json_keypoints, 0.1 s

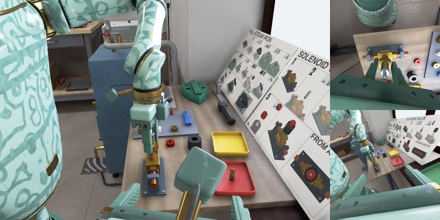R 435 -249 236, 17 92 -36, 98 -20 -4, 110. L 376 71 106, -1 0 -100, 29 96 -1, 35. Camera 421 -467 465, -1 90 -45, 100 -1 -5
{"right": {"points": [413.9, -358.5, 279.3, 370.9, -235.7, 238.3, 498.2, -261.6, 233.4]}, "left": {"points": [377.5, 71.5, 226.0, 384.1, 97.4, 105.8, 368.4, 44.5, 106.2]}}

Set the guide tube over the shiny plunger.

{"right": {"points": [413.8, -358.4, 279.4, 370.9, -235.6, 238.3, 498.2, -261.5, 233.5]}, "left": {"points": [377.5, 71.6, 221.8, 382.8, 92.6, 101.7, 370.0, 49.4, 102.0]}}
